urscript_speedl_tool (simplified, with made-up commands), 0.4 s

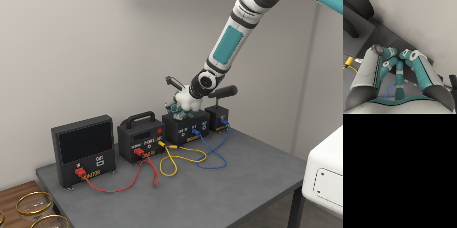R 23 443 1101, -42 71 56, 89 22 40, 25, tips 0 -24 146, 12 -4 146, 13 18 147, -10 13 147, -13 -4 146. Base. Camera 573, 0 38 92, 100 -1 0

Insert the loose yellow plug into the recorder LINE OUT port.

speedl(in_tool([-0.018, 0.006, -0.046, 0.01, -0.03, -0.01]), a=5)
rq_move(213)
set_thumb([0.000, 0.000, 0.000])
set_index([0.000, 0.000, 0.000])
set_middle([0.000, 0.000, 0.000])
set_ring([0.000, 0.000, 0.000])
set_little([0.000, 0.000, 0.000])
set_base([0.000, 0.000, 0.000])
